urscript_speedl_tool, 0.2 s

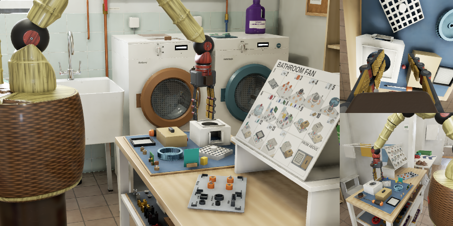R 132 477 1913, 0 100 0, -88 0 -48, 55. Base. Camera 616, 0 24 97, 100 0 0

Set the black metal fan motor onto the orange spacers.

speedl(in_tool([-0.198, -0.132, -0.015, 0.01, 0.04, -0.44]), a=5)
rq_move(148)
set_base([0.000, 0.000, 0.00])
